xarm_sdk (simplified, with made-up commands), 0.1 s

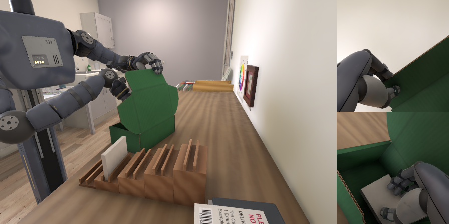R 490 106 67, 5 4 -100, 93 35 6, 33, tips 16 22 125, 21 72 127, 4 68 127, -13 65 121, -28 67 109. L 528 159 266, 76 -24 -61, -57 20 -80, 0, tips 14 -41 123, 17 -53 125, 4 -52 124, -12 -51 122, -28 -50 109. Camera 859 -444 327, -40 86 -31, 91 41 -2
right.set_servo_cartesian([489.7, 105.9, 66.9, 176.4, -1.3, 110.8])
right.set_gripper_position(291)
right.move_thumb(15.5, 21.9, 125.5)
right.move_index(21.4, 72.1, 127.3)
right.move_middle(4.3, 67.5, 126.6)
right.move_ring(-12.8, 65.1, 121.3)
right.move_little(-27.7, 67.1, 109.5)
left.set_servo_cartesian([527.8, 158.5, 266.1, -127.3, 0.9, -107.9])
left.set_gripper_position(0)
left.move_thumb(14.0, -40.5, 122.8)
left.move_index(16.7, -53.4, 125.0)
left.move_middle(4.1, -52.3, 124.1)
left.move_ring(-12.3, -51.0, 121.5)
left.move_little(-28.0, -49.9, 109.0)

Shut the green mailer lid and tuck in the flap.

right.set_servo_cartesian([489.5, 104.7, 60.4, 176.7, -1.0, 110.6])
right.set_gripper_position(311)
right.move_thumb(14.5, 17.5, 126.0)
right.move_index(21.5, 65.7, 125.7)
right.move_middle(4.2, 69.3, 127.5)
right.move_little(-27.6, 67.0, 109.5)
left.set_servo_cartesian([530.7, 159.1, 260.8, -127.6, 0.6, -107.7])
left.move_thumb(19.1, -65.4, 110.3)
left.move_index(19.5, -36.7, 117.8)
left.move_middle(4.7, -45.1, 120.8)
left.move_ring(-11.6, -47.9, 120.4)
left.move_little(-27.9, -50.4, 109.0)
